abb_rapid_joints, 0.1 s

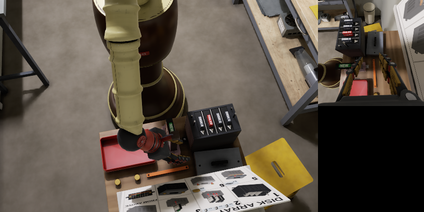R joints 6 36 38 67 42 53 51, 676 79 221, -2 55 -84, 100 5 0, 56. Torso joints 364. Base. Camera 978 -26 1260, -42 5 -90, 15 99 -2
MoveAbsJ [6.4,35.6,37.6,67.4,42.4,53.4,50.7], vmax, fine, tool0;
g_MoveTo 56.0;
Set_torso [363.8];
Set_base [0.0,0.0,0.0];

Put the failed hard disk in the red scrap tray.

MoveAbsJ [4.9,31.8,40.3,71.3,50.4,56.1,45.5], vmax, fine, tool0;
Set_base [0.0,-0.1,0.0];
